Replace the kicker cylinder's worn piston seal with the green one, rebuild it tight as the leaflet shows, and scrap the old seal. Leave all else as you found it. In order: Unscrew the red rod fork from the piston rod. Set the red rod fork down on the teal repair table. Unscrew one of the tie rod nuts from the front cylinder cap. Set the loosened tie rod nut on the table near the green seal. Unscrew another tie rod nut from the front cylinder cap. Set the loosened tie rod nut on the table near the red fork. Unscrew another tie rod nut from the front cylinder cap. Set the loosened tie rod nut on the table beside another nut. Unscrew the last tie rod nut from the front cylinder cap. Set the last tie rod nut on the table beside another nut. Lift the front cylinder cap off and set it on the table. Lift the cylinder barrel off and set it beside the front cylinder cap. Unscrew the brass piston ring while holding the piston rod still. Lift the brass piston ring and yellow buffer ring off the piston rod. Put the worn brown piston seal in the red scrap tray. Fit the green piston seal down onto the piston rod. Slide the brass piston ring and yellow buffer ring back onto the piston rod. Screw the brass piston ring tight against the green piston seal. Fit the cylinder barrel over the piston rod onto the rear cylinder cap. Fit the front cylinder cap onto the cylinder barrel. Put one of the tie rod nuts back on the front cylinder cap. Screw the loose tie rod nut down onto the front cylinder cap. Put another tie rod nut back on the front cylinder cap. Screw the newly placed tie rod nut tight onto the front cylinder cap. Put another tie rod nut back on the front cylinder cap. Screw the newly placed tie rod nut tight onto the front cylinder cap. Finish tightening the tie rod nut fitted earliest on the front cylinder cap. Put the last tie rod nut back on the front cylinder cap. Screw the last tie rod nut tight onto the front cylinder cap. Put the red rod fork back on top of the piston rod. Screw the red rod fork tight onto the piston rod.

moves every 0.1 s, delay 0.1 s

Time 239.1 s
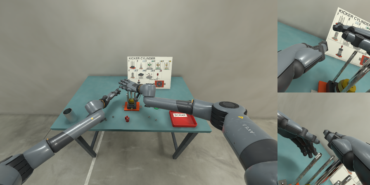C541 R482624389469590532437456564028t558603574i533642597m506653601r478644597e581576304 L467633384582550529533500406000t555416586i527410628m506420621r483407619e398600266 E500542

Lt474532494r502532454
Lt486517495
Lt490507493i500498500m500501494r500500492
Lt491504495i500496501r500500497
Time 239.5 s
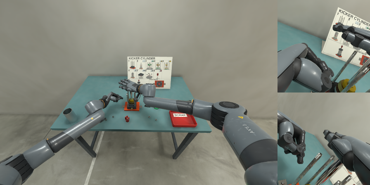C541 R482624389469590532437456564028t558603574i533642597m506653601r478644597e581576304 L467633384582550529533500406000t534452586i523459622m506456579r487460569e398600266 E500542

L504506503t491503494i500495502
L508510502t491504495i501489505
L512514502t491504494
L513515503t491505495i501490505
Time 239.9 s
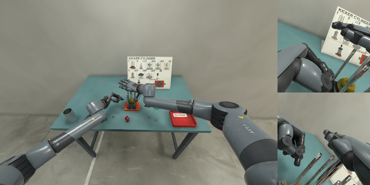C541 R482624389469590532437456564028t558603574i533642597m506653601r478644597e581576304 L469635384582550529533500406000t534454586i523465618m506456576r487460567e401603266 E500542

L512514503t492505494i501489505
L509511502t492505495
L504507502t493504496
Lt493503496i501489505
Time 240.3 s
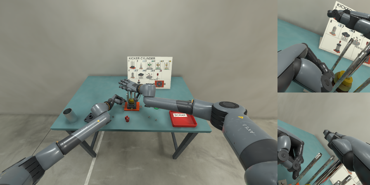C541 R482624389469590532437456564028t558603574i533642597m506653601r478644597e581576304 L474639384582550529533500406000t534457585i523465619m506456575r487460567e405607266 E500542

hold
Lt494503495
L500503502
L503503496t496502497i501493502
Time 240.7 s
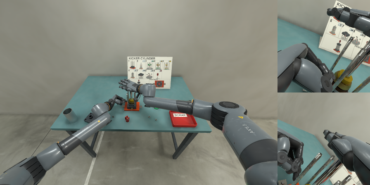C541 R482624389469590532437456564028t558603574i533642597m506653601r478644597e581576304 L474640384582550529533500406000t530459582i523455623m506456575r487460567e405607266 E500542

L508503490t498500498
L514503492t497500498
L516503499500500500500
L511502509
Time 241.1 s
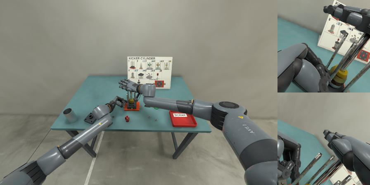C541 R482624389469590532437456564028t558603574i533642597m506653601r478644597e581576305 L477640380581551529534500406000t526459582i523454623m506456575r487460567e408610263 E500542

L510502516i500497501
L510502521
L511502521t501500498i500495502
R501519500 L504502512i500495502
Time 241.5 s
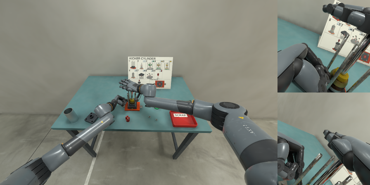C541 R483624389469589532437455564028t558603574i533642597m506653601r478644597e582576304 L479640386581550529534500406000t525459582i523453624m506456575r487460567e411609269 E500542

R501519500 L492502500t500499498i500497501
R500519501 L489503487t499498498i500499500
R500519501 L495502481i500501500e490503481
R500519500 L507502486t499499499i500501500e499506487
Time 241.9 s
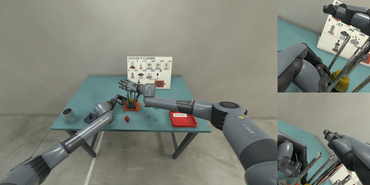C541 R482624389470590532437456564028t558603574i533642597m506653601r478644597e581576304 L476640383582550529533500406000t525458581i524452624m506456575r487460567e407609264 E500542

R499519501 L514502497t500499499e507507497
R499519501 L511502508t499499499i500501500e508503506
L509502516500501499500t500499499e508498513
R500519500 L510502521e509496518
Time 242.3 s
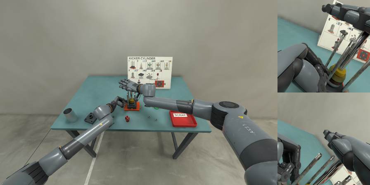C541 R483624389469590532437456564028t558603574i533642597m506653601r478644597e582576305 L478640382581550529534500406000t525457581i523457622m506456575r487460567e409610265 E500542

L510502522t500499499i500494502
L503501514
R500519501 L496502504i500494503
L492502500t499499500i500495502
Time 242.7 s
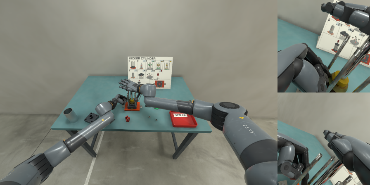C541 R482624388468589532437455564028t558603574i533642597m506653601r478644597e581576304 L478640386582550529533500406000t524457581i523454623m506456575r487460567e408608269 E500542

Li500499501
R499519501 L497503503i500501500
L498503503
hold
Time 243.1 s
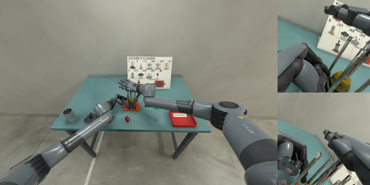C541 R482624389469590532437456564028t558603574i533642597m506653601r478644597e581576304 L476640386582550529533500406000t524456581i524451624m506456575r487460567e407607268 E500542

R499519500
L499503504
L501503505
L509502505
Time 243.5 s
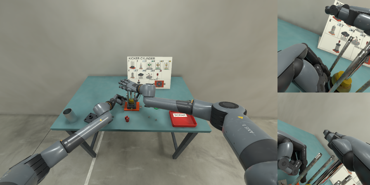C541 R482624389469590532437456564028t558603574i533642597m506653601r478644597e581576304 L475640386582550529533500406000t524456581i524452624m506456575r487460567e407607269 E500542

L516502503
L511502496
R499519500 L504502488i500502499
R500519500 L505502484
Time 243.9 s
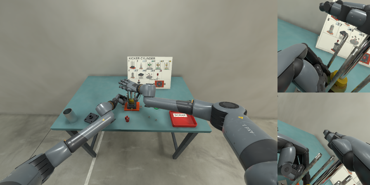C541 R482624389469590532437455564028t558603574i533642597m506653601r478644597e581576304 L479640385582550529534500406000t524456581i524446626m506456575r487460567e410610267 E500542

L506502484i499507498
R500519500 L499502492i499510497
L492502502i499514496
L492502516i499513496
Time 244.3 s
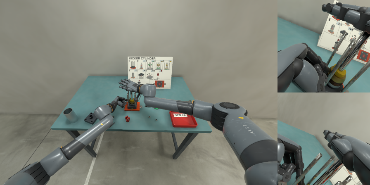C541 R483624389469589532437455564028t558603574i533642597m506653601r478644597e581576304 L477640380581550530534500406000t524456581i524446626m506456575r487460567e408610263 E500542

L495502525i499510496
R500519501 L502502516i500502499
L509503502i500499500
R500519500 L509503493
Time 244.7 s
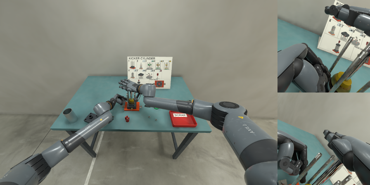C541 R482624389469590532437456564028t558603574i533642597m506653601r478644597e581576304 L477640386582550529533500406000t523456581i523456622m506456575r487460567e409608268 E500542

L507502492i500498501
L506502491i500498501
L502502491
L496502493i500505499
